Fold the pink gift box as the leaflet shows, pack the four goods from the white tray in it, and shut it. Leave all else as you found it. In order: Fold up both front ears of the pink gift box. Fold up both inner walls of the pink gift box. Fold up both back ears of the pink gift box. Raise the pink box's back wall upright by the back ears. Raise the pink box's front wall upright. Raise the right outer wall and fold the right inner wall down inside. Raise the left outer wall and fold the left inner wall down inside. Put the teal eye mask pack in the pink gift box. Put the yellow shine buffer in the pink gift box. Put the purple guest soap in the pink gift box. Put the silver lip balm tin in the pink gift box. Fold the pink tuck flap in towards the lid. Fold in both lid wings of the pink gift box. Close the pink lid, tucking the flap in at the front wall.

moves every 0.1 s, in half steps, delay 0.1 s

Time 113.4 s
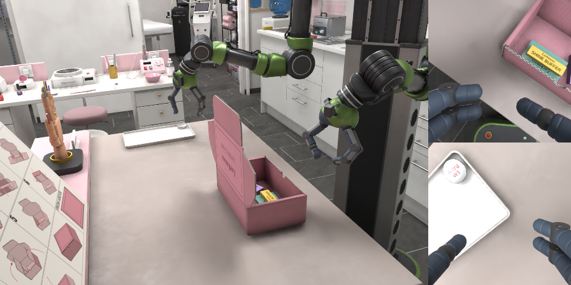C523 R461605578501600499593499463077t500452645i512546646m488546647e559568579 L556601446471590468427500568034t500526629i512474630m488475631e650568506

R445500576502524502500
R461500556502516502500
R478498531502510502500
R491498514
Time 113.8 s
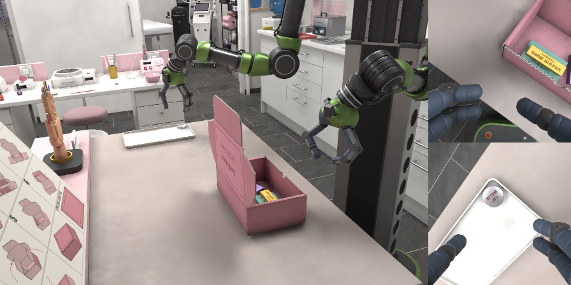C523 R451606591500600500587500451077t500452645i512546646m488546647e551567580 L556601446471590468427500568034t500526629i512474630m488475631e650568506

hold
R502498500500500500500
hold
R504500501t500496500i500504500m500504500
R513504503t500488500i500512500m500512500
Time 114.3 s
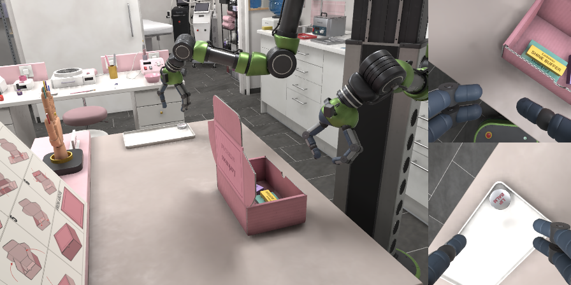C523 R450606592500600500586500450078t500452645i512547647m488547647e550567580 L556601446471590468427500568034t500526629i512474630m488475631e650568506

R524512505498500498500t500489500i500511500
R539520508497500497500
R552528511497500495500
R560532513496500493500
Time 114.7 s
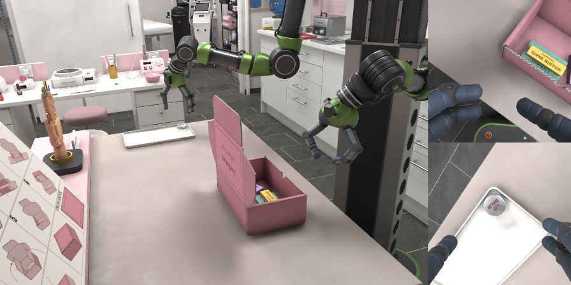C523 R456609593502600499586498450099t500441645i512558647m488558647e555567580 L556601446471590468427500568034t500526629i512474630m488475631e650568506

R563536515496500493500
R560538513496500493500
R554538513497500495500
R541540509497500497500
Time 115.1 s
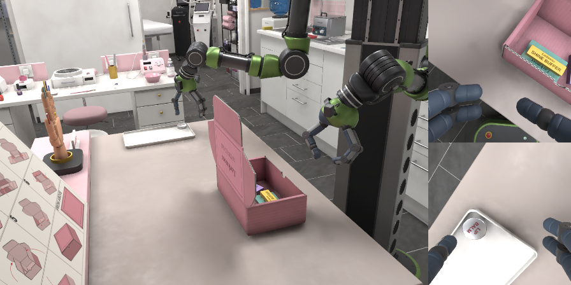C523 R466616595506600496586493450100t500441645i512558647m488558647e563568579 L556601446471590468427500568034t500526629i512474630m488475631e650568506

R528540506
R513536503
R506528501
R502516500
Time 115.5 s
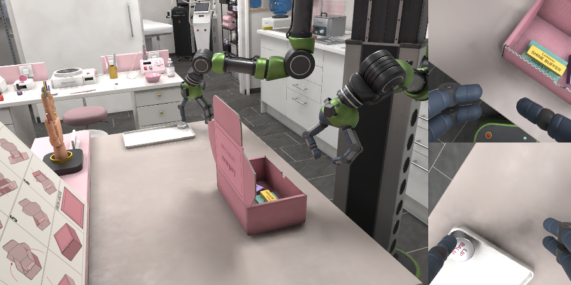C523 R470622596507600495586492450100t500441645i512558647m488558647e566568579 L556601446471590468427500568034t500526629i512474630m488475631e650568506

hold
R500500498
R498500492
R495500487
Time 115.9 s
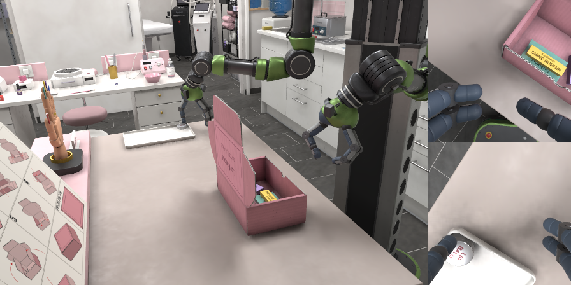C523 R469624595507600496586492450100t500441645i512558647m488558647e567568579 L556601446471590468427500568034t500526629i512474630m488475631e650568506

R492500481
R489498480
R489498478
R491498477
